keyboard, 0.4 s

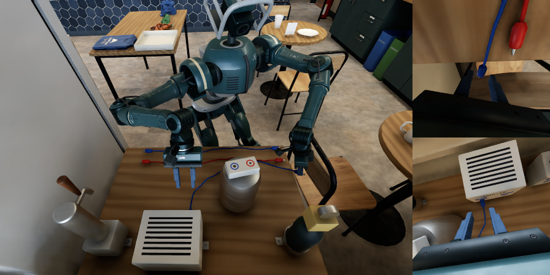R -85 534 287, -1 91 -42, -100 -1 0, 36. L 391 720 448, 26 96 -8, 31 0 95, 36. Base. Camera 1487, -3 74 67, 100 4 0

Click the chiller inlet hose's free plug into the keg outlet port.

L> f19 j1
